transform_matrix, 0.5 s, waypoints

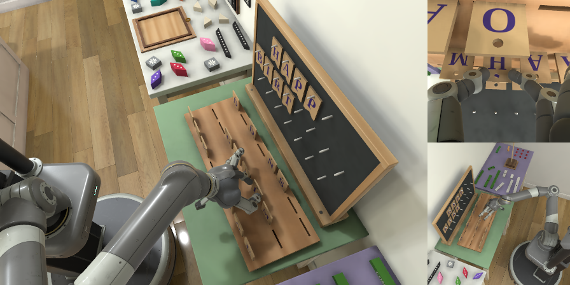R 676 62 82, 61 24 -75, -36 93 0, 30, tips 0 -27 176, 30 116 165, 0 26 178, -30 117 163. Base. Camera 630 -249 851, -7 53 -85, 100 0 -8
matrix: -0.704 -0.362 0.611 0.676 -0.273 0.932 0.238 0.062 -0.656 0.001 -0.755 0.082; gripper: 0.030; thumb: 0.000 -0.027 0.176; index: 0.030 0.116 0.165; middle: 0.000 0.026 0.178; ring: -0.030 0.117 0.163
base: 0.000 0.000 0.000

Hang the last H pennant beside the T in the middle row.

matrix: -0.678 -0.355 0.644 0.680 -0.255 0.935 0.246 0.063 -0.689 0.002 -0.724 0.129; gripper: 0.026; thumb: 0.000 -0.025 0.175; index: 0.030 0.120 0.161; middle: 0.000 0.024 0.177; ring: -0.030 0.116 0.163
